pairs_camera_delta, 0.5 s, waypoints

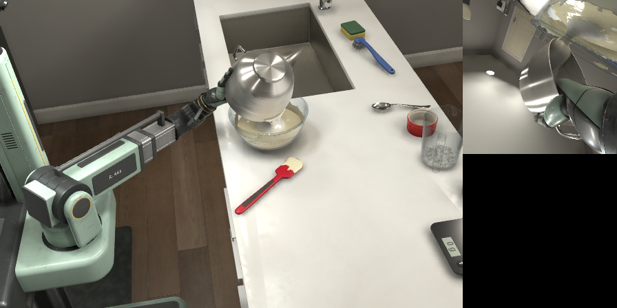R 3 -238 1690, 10 -70 -71, 99 10 5, 1, tips 15 44 123, 22 58 125, 6 61 124, -13 61 119. Camera 1150, -9 -76 -64

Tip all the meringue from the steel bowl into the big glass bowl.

position x=+0 y=-3 z=+0 rotation rx=-1.5 ry=+1.1 rz=-1.1 grip=-1 thumb thumb_x=+1 thumb_y=+28 thumb_z=-15 index index_x=-1 index_y=-16 index_z=-6 middle middle_x=+0 middle_y=-10 middle_z=-3 ring ring_x=+0 ring_y=-1 ring_z=-1
